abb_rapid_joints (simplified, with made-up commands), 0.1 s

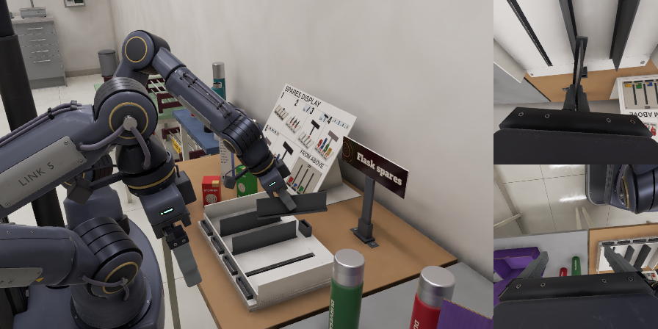R joints -21 -46 -15 111 -33 102 -3, 165 -381 293, 20 0 -98, 0 100 0, 110. L joints -33 42 9 96 -58 40 64, 510 -80 123, 50 -13 -85, 26 96 1, 2. Torso joints 465. Base. Camera 64 -886 667, 35 84 -43, 92 -39 -3
T_ROB_R: MoveAbsJ [-21.2,-46.1,-15.2,111.2,-33.0,102.0,-3.0], v10, fine, tool0;
T_ROB_R: g_MoveTo 110.0;
T_ROB_L: MoveAbsJ [-32.7,41.7,9.4,95.8,-58.4,39.5,63.7], v10, fine, tool0;
T_ROB_L: g_MoveTo 2.0;
Set_torso [464.7];
Set_base [0.0,0.0,0.0];

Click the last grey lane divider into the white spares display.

T_ROB_R: MoveAbsJ [-21.2,-46.1,-15.3,111.2,-33.0,102.0,-3.0], v10, fine, tool0;
T_ROB_L: MoveAbsJ [-44.0,46.3,6.5,93.4,-58.9,46.4,81.5], v500, fine, tool0;
T_ROB_L: g_MoveTo 0.0;
